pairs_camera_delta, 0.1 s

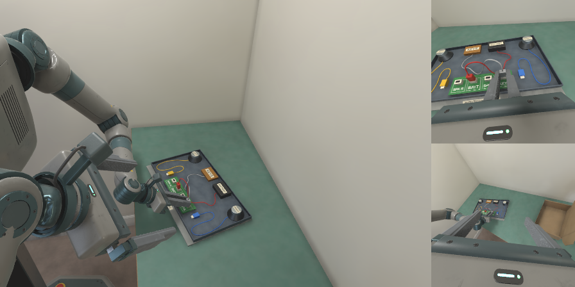R -117 94 504, 34 14 93, 55 77 -32, 128. L -116 225 1148, 67 27 69, 48 55 -68, 17. Base. Camera 929, 8 -79 -60

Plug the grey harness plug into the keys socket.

R: position x=+0 y=+0 z=+0 | L: position x=+0 y=-1 z=-1 rotation rx=+0.0 ry=+0.1 rz=-0.2 grip=+12 | base forward=+0 left=+0 turn_left=+0.0
